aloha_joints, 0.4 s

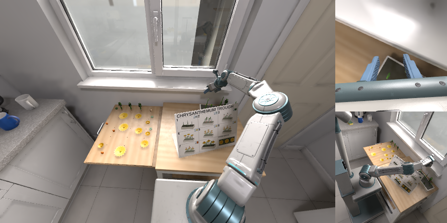R joints 43 62 57 66 -36 45 -27, 786 -125 209, 47 26 -84, 49 -87 1, 48. Torso joints 535. Base. Head 3 46. Camera 4 154 768, 70 3 -72, 5 -100 0
[0.742, 1.088, 0.987, 1.150, -0.620, 0.786, -0.479, 0.44, 0.535, 0.000, 0.000, 0.000, 0.049, 0.798]

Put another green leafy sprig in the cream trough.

[0.582, 1.001, 0.897, 1.321, -0.661, 0.608, -0.222, 0.44, 0.535, 0.000, 0.000, 0.000, 0.050, 0.798]
